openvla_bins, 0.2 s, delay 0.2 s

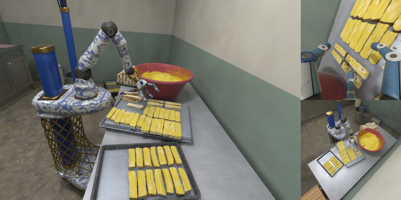R 12 -32 1121, 67 74 -1, -66 61 45, 110, tips 0 -63 147, 55 32 147, -54 31 147. Base. Camera 1489, 7 -88 -47

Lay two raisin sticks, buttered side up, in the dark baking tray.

135 124 153 138 118 111 199 128 128 128 128 128 128 128 128 128 128 128 128
